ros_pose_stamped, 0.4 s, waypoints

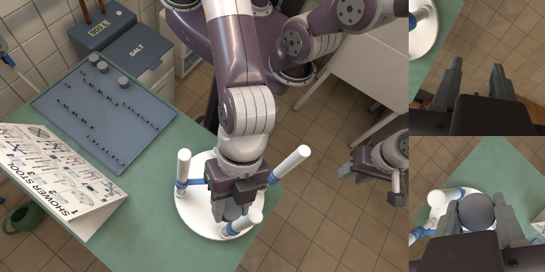R 485 271 457, 30 30 -91, 79 -61 6, 41. L 191 476 335, 0 0 -100, -38 92 0, 36. Base. Camera 617 243 968, -39 -18 -90, -60 79 10
right_pose: {position: {x: 0.4854, y: 0.2711, z: 0.4568}, orientation: {x: -0.873, y: -0.438, z: -0.207, w: 0.067}}
right_gripper: {position: 0.0411}
left_pose: {position: {x: 0.1914, y: 0.4764, z: 0.3345}, orientation: {x: -0.194, y: 0.981, z: 0.001, w: 0.000}}
left_gripper: {position: 0.0364}
base: {forward: 0.0000, left: 0.0000, turn_left: 0.000}

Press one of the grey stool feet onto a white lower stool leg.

right_pose: {position: {x: 0.4535, y: 0.3207, z: 0.4494}, orientation: {x: -0.874, y: -0.435, z: -0.196, w: 0.093}}
right_gripper: {position: 0.0312}
left_pose: {position: {x: 0.1914, y: 0.4767, z: 0.3343}, orientation: {x: -0.194, y: 0.981, z: 0.001, w: 0.000}}
